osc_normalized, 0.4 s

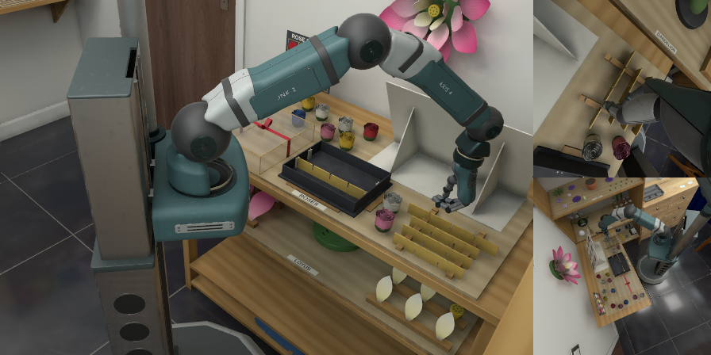R 630 55 111, -37 53 -76, 31 -70 -64, 0, tips 48 49 117, 21 46 120, 5 46 118. Base. Camera 38 -822 859, 15 79 -59, 99 -15 5

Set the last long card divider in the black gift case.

[0.202, -0.181, -0.161, 0.014, -0.022, 0.039, 1.00, 0.000, 0.000, 0.000, 0.000, 0.000, 0.000, 0.000, 0.000, 0.000, 0.000, 0.000, 0.000]
